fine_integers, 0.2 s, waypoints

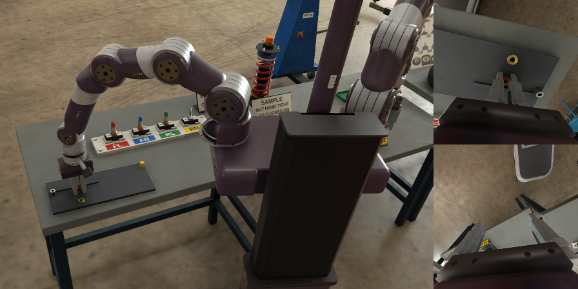R 269 -365 229, 0 0 -100, 0 100 0, 94. L 194 603 24, 0 0 -100, -35 94 0, 15. Base. Camera -859 378 1013, 78 -15 -60, -12 -99 9
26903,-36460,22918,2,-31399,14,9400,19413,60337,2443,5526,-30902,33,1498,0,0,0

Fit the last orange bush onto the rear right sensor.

26918,-36475,22908,1,-31399,-3,9400,19975,59755,3826,5525,-30914,13,0,7,26,2
